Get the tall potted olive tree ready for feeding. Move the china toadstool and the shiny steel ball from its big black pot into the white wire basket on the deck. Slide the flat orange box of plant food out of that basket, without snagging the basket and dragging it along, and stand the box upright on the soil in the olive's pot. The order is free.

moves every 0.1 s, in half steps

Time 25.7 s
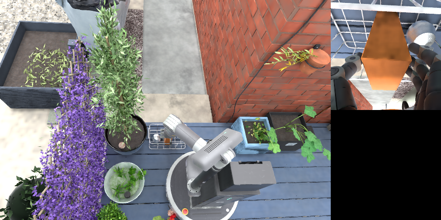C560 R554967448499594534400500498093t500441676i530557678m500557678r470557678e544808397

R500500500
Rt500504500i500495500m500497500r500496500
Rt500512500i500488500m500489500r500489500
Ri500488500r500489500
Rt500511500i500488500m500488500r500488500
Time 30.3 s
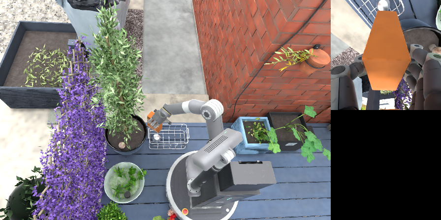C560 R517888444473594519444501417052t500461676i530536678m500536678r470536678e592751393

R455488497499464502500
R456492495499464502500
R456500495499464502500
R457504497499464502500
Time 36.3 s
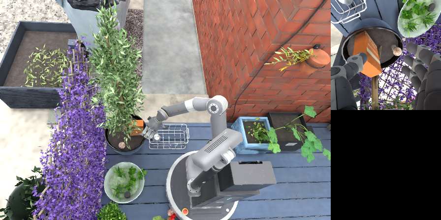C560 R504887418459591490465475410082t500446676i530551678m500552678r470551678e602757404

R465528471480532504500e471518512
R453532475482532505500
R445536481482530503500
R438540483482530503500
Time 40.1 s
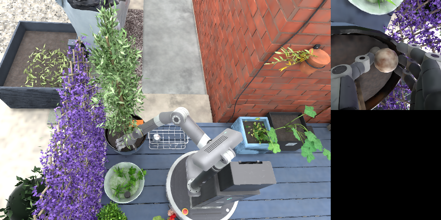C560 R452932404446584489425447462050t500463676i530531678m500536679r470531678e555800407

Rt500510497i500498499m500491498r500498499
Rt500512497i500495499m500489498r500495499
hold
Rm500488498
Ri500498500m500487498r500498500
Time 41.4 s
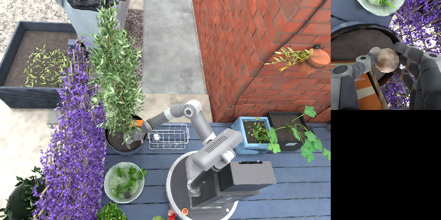C560 R472913409446583490425447461048t500466676i530525677m500537679r470526677e571781410

R606490523
R605494525499498498500
R605500527
R602508531
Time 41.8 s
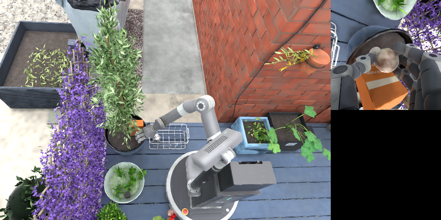C560 R495912415447584489425447461048t500466676i530525677m500537679r470526677e591777417

R600516534
R597522538
R596530543500498500500
R591536546
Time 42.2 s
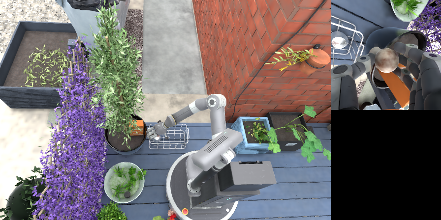C560 R517918424447584489425447460048t500466676i530525677m500537679r470526677e611781424

R588540547e581538522
R586542549e576540519
R583546550498500499500e573544516
R583550552e571550513
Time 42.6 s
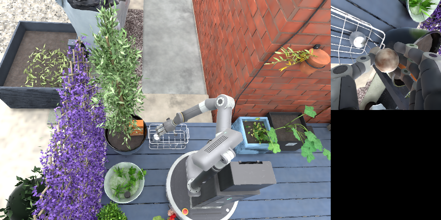C560 R536928435447584488425447460048t500466676i530525677m500537679r470526677e629790429

R581552551e568552510
R576552552e563552506
R572552551500498500500e555552504
R564546544e546546501
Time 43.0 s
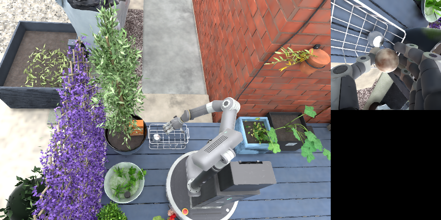C560 R553940446446583487426446460048t500466676i530525677m500537679r470526677e644802431

R548534535502500499500e534536500
R526518518e517518499
R507504506e500500500
Re496498501
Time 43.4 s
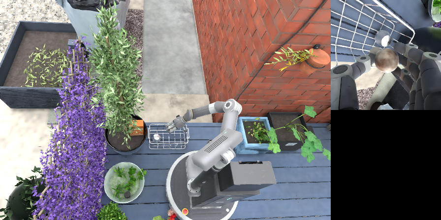C560 R557943450447584488426447459048t500466676i530525677m500537679r470526677e649807431

hold
hold
R502530501500498500500
R504562501
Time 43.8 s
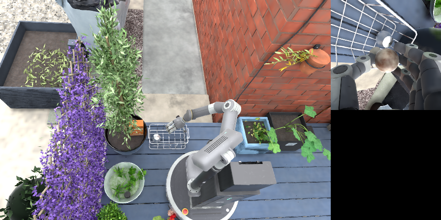C560 R558948450447584487426447458048t500466676i530525677m500537679r470526677e648810431

R504578501500498500500
R504582501500498500500
R502586501
R500586500
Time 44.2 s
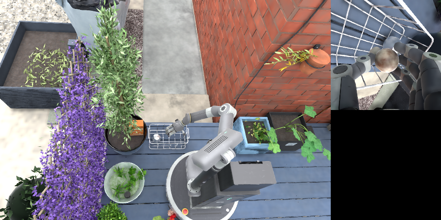C560 R558967450447584486427447458048t500466676i530525677m500537679r470526677e647827433

R501586498
R502582499e484572499
R502570501
R500554500m500485497r500498499
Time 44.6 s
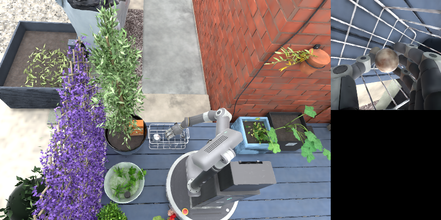C560 R558984450447584486427447458048t500466676i530525677m500537679r470526677e645844433

R500538500
R500528500
R500516500
hold
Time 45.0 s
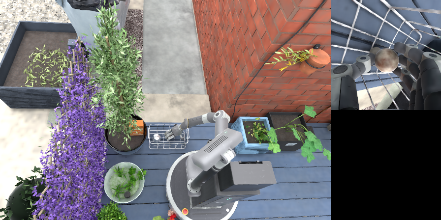C560 R558990450447584487427447458048t500466676i530525677m500537679r470526677e643850432

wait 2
R500500500t500505499m500492499r500499500
Rt500501500m500499500r500499500
Rt500498500i500502500m500502500r500502500
Rt500497500i500503500m500503500r500503500
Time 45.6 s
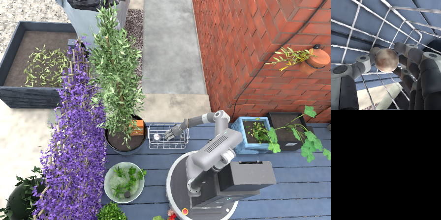C560 R558990450447584487426447458050t500464676i530525677m500538679r470526677e643850432

Rt500496500i500505500m500504500r500505500
Rt500492500i500512501m500507500r500511501
Rt500486500i500520501m500513499r500519501
Rt500488500m500509499
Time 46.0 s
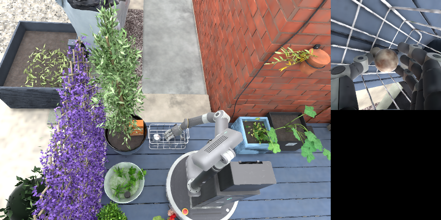C560 R558989450447584487426447458064t500457676i530536678m500545679r470537678e643850432

Rm500504499
Ri500505500r500505500
hold
Rm500499500
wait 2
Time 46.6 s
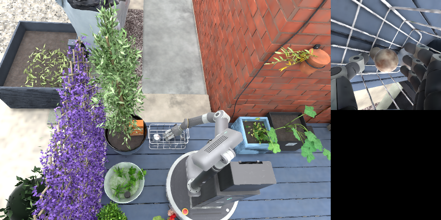C560 R558989450447584487426447458076t500449676i530548678m500549678r470548678e643850432

R506482502
R515454505
R521426506
R516408503
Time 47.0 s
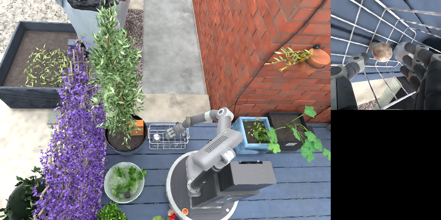C560 R562977451447584487426447458076t500449676i530548678m500549678r470548678e647841433

R510400503
R502400501
R500400500
R499400502
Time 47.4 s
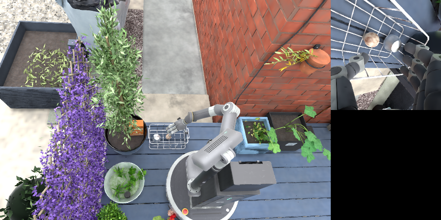C560 R562955451447584488426448458076t500449676i530548678m500549678r470548678e651820432

R498400501
R498398499
R500400500
R500400500e507420471
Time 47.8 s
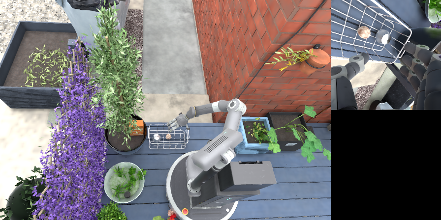C560 R562932451447584487426447458076t500449676i530548678m500549678r470548678e653801427

R500410500e504430472
R500426500e506446475
R498454501e505468483
R499480502e504490493
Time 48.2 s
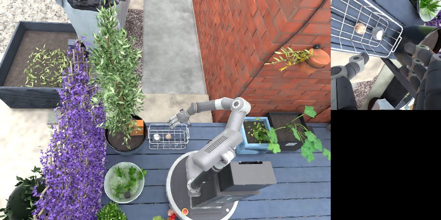C560 R562918451447584487426447458076t500449676i530548678m500549678r470548678e653788422

Re502500499
hold
hold
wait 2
R500502500
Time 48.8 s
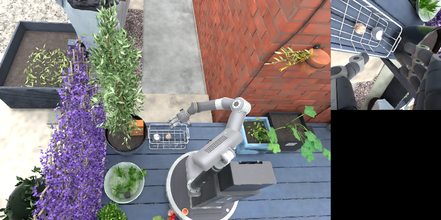C560 R562918451447584487426447458076t500449676i530548678m500549678r470548678e654788422

hold
hold
hold
hold
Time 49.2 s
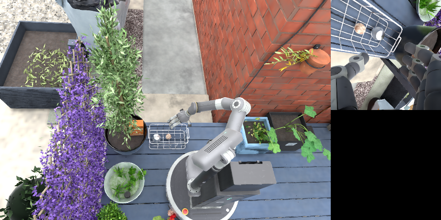C560 R562918451447584487426447458076t500449676i530548678m500549678r470548678e654788422

hold
hold
hold
hold
